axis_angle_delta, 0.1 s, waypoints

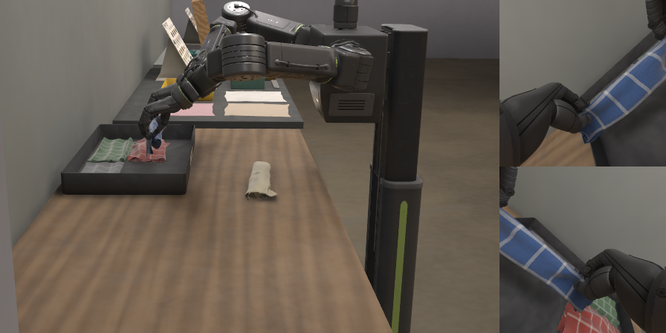R 564 -90 148, 26 0 -97, 97 2 26, 1, tips 16 36 102, 18 50 106, 4 49 105, -11 44 102, -23 45 92. L 563 94 147, 26 0 -97, -97 2 -26, 0, tips 15 -35 103, 17 -49 106, 4 -48 105, -11 -44 102, -23 -44 91. Base. Camera 380 1883 570, -4 -96 -27, -100 4 1

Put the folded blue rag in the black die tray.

right position: 2.5 -0.2 -1.1; gripper: 0.0; thumb: -0.1 1.4 -0.6; index: -0.1 -1.2 -0.4; middle: 0.0 -0.6 -0.3; ring: 0.0 0.0 0.0; little: 0.0 0.1 0.0
left position: 2.6 -0.2 -1.0; rotation: 0.45 -0.17 -0.88 0.2; gripper: 0.0; thumb: 0.0 -1.6 -0.7; index: 0.0 1.2 -0.5; middle: 0.0 0.5 -0.2; ring: 0.0 0.1 0.0; little: 0.0 -0.2 0.0
base: 0.0 -0.1 0.0
